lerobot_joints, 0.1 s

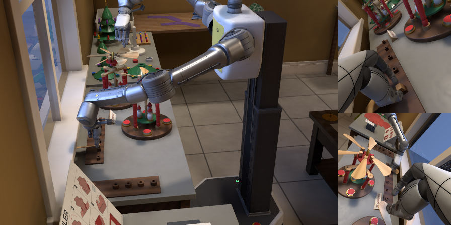R joints 92 89 -82 123 120 -49 -23, 544 -259 371, 0 0 -100, 35 94 0, 10, tips 16 32 134, 17 69 136, 7 47 80, -11 44 71. L joints 68 41 -82 66 123 -51 -71, 701 168 51, 0 0 -100, 0 100 0, 10, tips 15 -32 135, 17 -69 136, 7 -47 80, -11 -44 71. Torso joints 775. Base. Camera 543 1747 1015, -9 -88 -47, -99 12 -2
{"right_j1.pos": 92.1, "right_j2.pos": 88.8, "right_j3.pos": -82.4, "right_j4.pos": 123.2, "right_j5.pos": 120.3, "right_j6.pos": -49.2, "right_j7.pos": -23.4, "right_grip.pos": 9, "right_thumb_x.pos": 15.5, "right_thumb_y.pos": 32.0, "right_thumb_z.pos": 134.0, "right_index_x.pos": 16.7, "right_index_y.pos": 69.1, "right_index_z.pos": 135.7, "right_middle_x.pos": 7.2, "right_middle_y.pos": 46.8, "right_middle_z.pos": 80.0, "right_ring_x.pos": -10.9, "right_ring_y.pos": 43.6, "right_ring_z.pos": 71.2, "left_j1.pos": 68.4, "left_j2.pos": 41.3, "left_j3.pos": -82.1, "left_j4.pos": 66.0, "left_j5.pos": 123.1, "left_j6.pos": -50.9, "left_j7.pos": -70.7, "left_grip.pos": 9, "left_thumb_x.pos": 15.5, "left_thumb_y.pos": -32.2, "left_thumb_z.pos": 134.6, "left_index_x.pos": 16.8, "left_index_y.pos": -69.0, "left_index_z.pos": 135.7, "left_middle_x.pos": 6.6, "left_middle_y.pos": -47.3, "left_middle_z.pos": 80.2, "left_ring_x.pos": -10.6, "left_ring_y.pos": -43.6, "left_ring_z.pos": 71.5, "t1.pos": 775.3, "forward.pos": 0.0, "left.pos": 0.0, "turn_left.pos": 0.0}

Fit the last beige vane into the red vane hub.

{"right_j1.pos": 92.1, "right_j2.pos": 88.8, "right_j3.pos": -82.4, "right_j4.pos": 123.2, "right_j5.pos": 120.3, "right_j6.pos": -49.1, "right_j7.pos": -23.4, "right_grip.pos": 9, "right_thumb_x.pos": 15.6, "right_thumb_y.pos": 31.8, "right_thumb_z.pos": 134.1, "right_index_x.pos": 16.8, "right_index_y.pos": 68.7, "right_index_z.pos": 135.7, "right_middle_x.pos": 7.1, "right_middle_y.pos": 46.8, "right_middle_z.pos": 80.2, "right_ring_x.pos": -10.9, "right_ring_y.pos": 43.6, "right_ring_z.pos": 71.3, "left_j1.pos": 67.6, "left_j2.pos": 40.7, "left_j3.pos": -81.8, "left_j4.pos": 65.1, "left_j5.pos": 122.8, "left_j6.pos": -50.6, "left_j7.pos": -70.9, "left_grip.pos": 9, "left_thumb_x.pos": 15.8, "left_thumb_y.pos": -32.3, "left_thumb_z.pos": 134.7, "left_index_x.pos": 16.7, "left_index_y.pos": -68.7, "left_index_z.pos": 135.6, "left_middle_x.pos": 6.6, "left_middle_y.pos": -47.4, "left_middle_z.pos": 80.3, "left_ring_x.pos": -10.6, "left_ring_y.pos": -43.5, "left_ring_z.pos": 71.6, "t1.pos": 775.4, "forward.pos": 0.0, "left.pos": -0.1, "turn_left.pos": 0.0}
